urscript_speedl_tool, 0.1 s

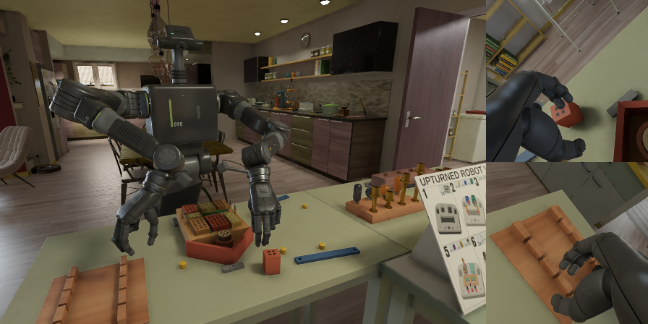R -256 359 566, -1 100 0, -73 0 -69, 35, tips 15 22 124, 24 72 125, 7 72 125, -10 40 66, -21 39 60. L 36 374 633, -3 100 -1, -19 0 98, 53, tips 15 -13 124, 24 -81 126, 6 -80 125, -10 -40 66, -22 -40 59. Base. Camera 462, 0 26 97, 100 1 0

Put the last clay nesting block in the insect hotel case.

speedl(in_tool([0.000, 0.000, 0.000, 0.00, 0.00, 0.00]), a=5) # right
rq_move(161) # right
set_thumb([0.000, 0.000, 0.000]) # right
set_index([0.000, 0.000, 0.000]) # right
set_middle([0.000, 0.000, 0.000]) # right
set_ring([0.000, 0.000, 0.000]) # right
set_little([0.000, 0.000, 0.000]) # right
speedl(in_tool([-0.079, -0.122, 0.028, -0.04, -0.09, 0.17]), a=5) # left
rq_move(113) # left
set_thumb([0.000, 0.000, 0.000]) # left
set_index([0.000, 0.000, 0.000]) # left
set_middle([0.000, 0.000, 0.000]) # left
set_ring([0.000, 0.000, 0.000]) # left
set_little([0.000, 0.000, 0.000]) # left
set_base([0.000, 0.000, 0.00])
